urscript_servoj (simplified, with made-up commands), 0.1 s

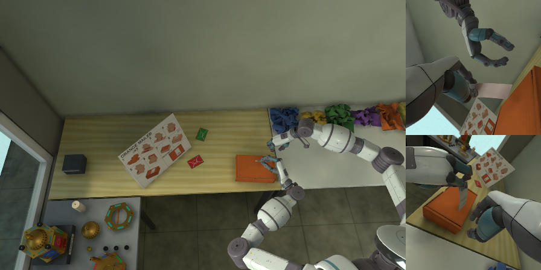R joints 84 32 -70 82 85 -59 -26, 789 -22 954, -1 1 -100, 37 93 0, 24, tips 22 36 153, 30 81 155, 6 80 155. L joints 59 33 -74 111 -51 -86 56, 733 104 989, 75 55 -37, -59 30 -75, 0, tips 22 -49 152, 31 -63 155, 5 -66 153. Torso joints 513. Base. Camera 233 669 2578, 44 -17 -88, -37 -93 -1
right: servoj([1.4720, 0.5524, -1.2283, 1.4286, 1.4829, -1.0364, -0.4488])
right: rq_move(203)
right: set_thumb([0.022, 0.036, 0.153])
right: set_index([0.030, 0.081, 0.155])
right: set_middle([0.006, 0.080, 0.155])
left: servoj([1.0265, 0.5786, -1.2935, 1.9345, -0.8952, -1.5019, 0.9725])
left: rq_move(255)
left: set_thumb([0.022, -0.049, 0.152])
left: set_index([0.031, -0.063, 0.155])
left: set_middle([0.005, -0.066, 0.153])
set_torso([0.513])
set_base([0.000, 0.000, 0.0000])

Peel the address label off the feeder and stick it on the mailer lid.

right: servoj([1.4730, 0.5529, -1.2283, 1.4314, 1.4816, -1.0372, -0.4458])
left: servoj([1.0247, 0.5470, -1.3318, 1.8548, -0.9970, -1.5219, 0.9530])
left: rq_move(254)
left: set_thumb([0.022, -0.066, 0.146])
left: set_index([0.029, -0.051, 0.150])
left: set_middle([0.006, -0.061, 0.150])
set_base([0.000, 0.000, -0.0002])
